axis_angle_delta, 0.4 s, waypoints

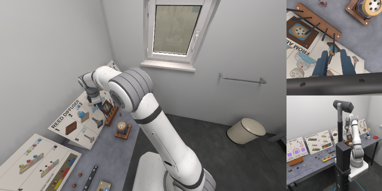R 336 558 236, 0 0 -100, -75 -66 0, 24. Base. Camera 2 170 766, 68 17 -71, 24 -97 0

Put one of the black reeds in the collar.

position: -0.5 0.9 -2.3; rotation: -0.98 -0.21 -0.03 1.3
base: 0.0 0.0 0.0
